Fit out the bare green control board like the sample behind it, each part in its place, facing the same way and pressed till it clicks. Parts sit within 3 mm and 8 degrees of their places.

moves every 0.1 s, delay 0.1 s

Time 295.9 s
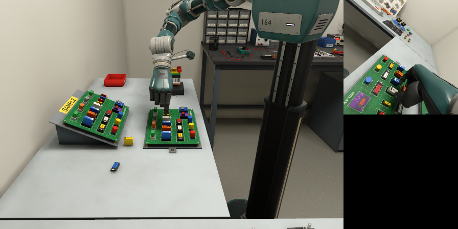C526 R495598460499600500500500400013t515527624i515567625m506543574r490540566l479539559e510529561

R501484499
R501479497
R502474491
R502472483e496510493
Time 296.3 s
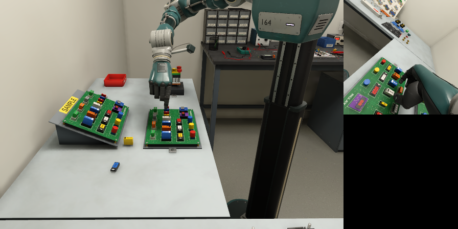C526 R495591460499600500500500400017t515524624i515569625m506543574r490540566l479539560e508524562

R501472469e499544480
R502474458e495559463
R502479451e488555450
R502485449e484543445
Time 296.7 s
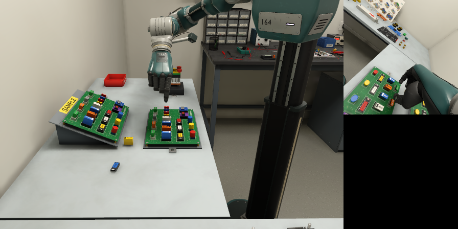C526 R495580447500600500500500400017t515524624i515569625m506543574r490540566l479539560e506538553

R502491449e485535443
R502495450e488529444
R502498451
R503500452
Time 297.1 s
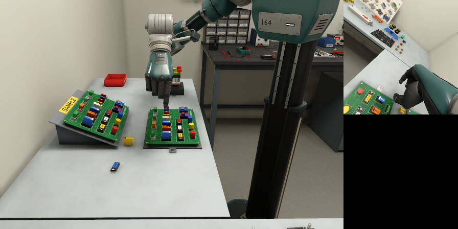C526 R495577426500600500500500400017t515524624i515569625m506543574r490540566l479539560e500554530

R503500455
R503499460
R502499472
R501499485
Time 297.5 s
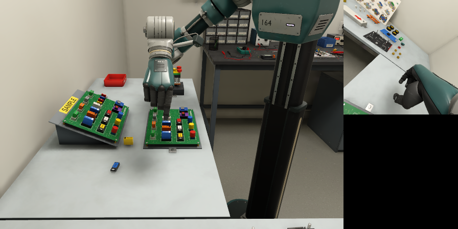C526 R495577408500600500500500400017t515524624i515569625m506543574r490540566l479539560e497560509

R501500495
hold
R502500500
hold
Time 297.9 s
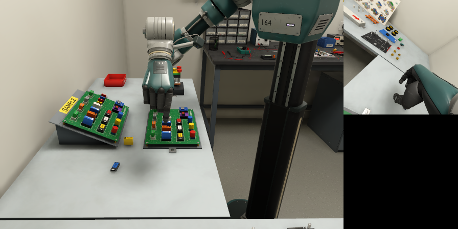C526 R495577406500600500500500400017t515524624i515569625m506543574r490540566l479539560e497560505

hold
hold
hold
hold
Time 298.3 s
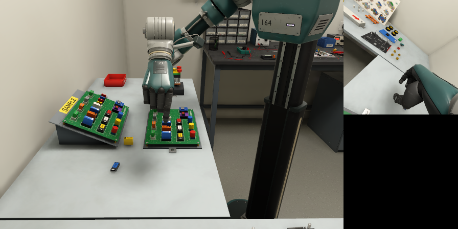C526 R495577406500600500500500400017t515524624i515569625m506543574r490540566l479539560e497560505

hold
hold
hold
hold
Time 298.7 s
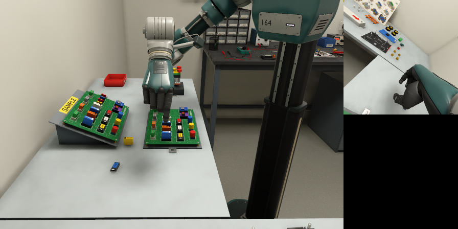C526 R495577406500600500500500400017t515524624i515569625m506543574r490540566l479539560e497560505

done
